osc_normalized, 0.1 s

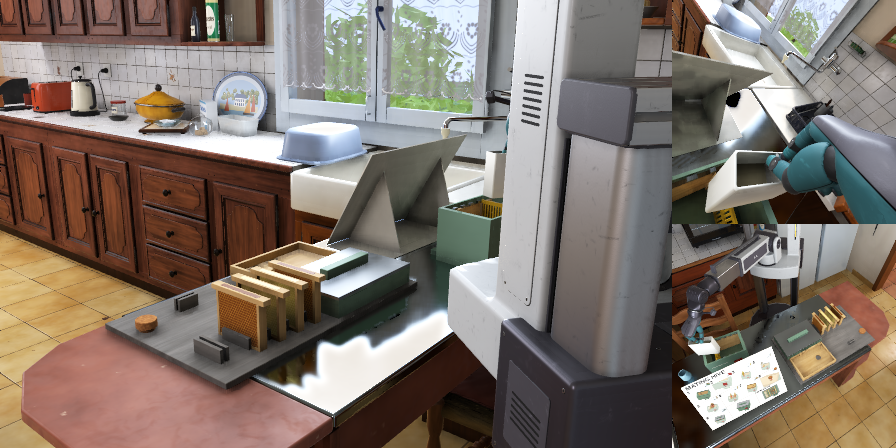R 765 -212 254, 7 2 -100, 91 -41 5, 0, tips 31 51 119, 20 57 122, 5 43 119, -8 29 64, -17 31 56. Base. Camera -692 563 550, 93 -21 -29, -22 -98 0

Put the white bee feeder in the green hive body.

[0.000, -0.001, 0.002, 0.013, -0.003, -0.082, 1.00, 0.000, 0.000, 0.000, 0.000, 0.000, 0.000, 0.000, 0.000, 0.000, 0.000, 0.000, 0.000, 0.000, 0.000, 0.000, 0.000, 0.000, 0.000]
